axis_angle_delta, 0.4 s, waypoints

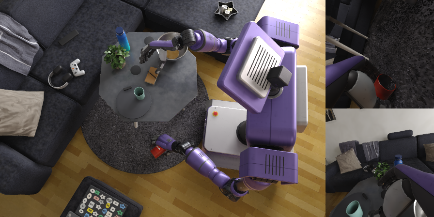R 796 -274 671, 35 60 -72, 87 -50 0, 105, tips 26 16 218, 37 147 219, 7 147 219, -21 148 213, -48 152 191. L 683 187 61, 34 37 -86, -72 69 0, 95, tips 26 -21 218, 37 -143 219, 7 -143 219, -22 -143 213, -48 -147 191. Camera 496 531 2266, 10 -30 -95, -99 -16 -5

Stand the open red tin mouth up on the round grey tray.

right position: 0.0 0.0 0.0; gripper: 10.5; thumb: 0.0 0.0 0.0; index: 0.0 0.0 0.0; middle: 0.0 0.0 0.0; ring: 0.0 0.0 0.0; little: 0.0 0.0 0.0
left position: 0.0 -0.2 -0.6; gripper: 7.9; thumb: 0.0 -1.4 0.0; index: 0.0 0.8 0.0; middle: 0.0 0.5 0.0; ring: 0.0 0.3 0.0; little: 0.0 0.3 0.0
